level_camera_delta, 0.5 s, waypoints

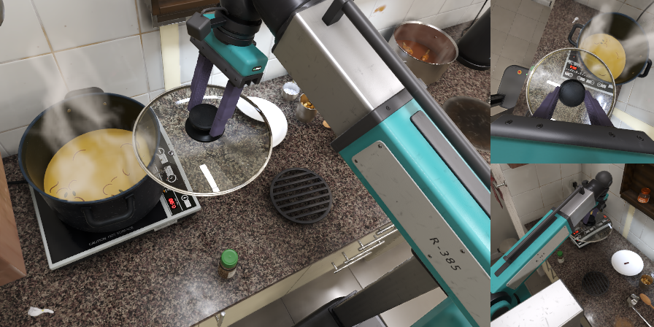R -12 506 433, -21 96 -17, -63 0 77, 59. Camera 807, 10 83 55, 99 -12 0

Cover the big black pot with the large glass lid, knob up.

R324500492499514500490
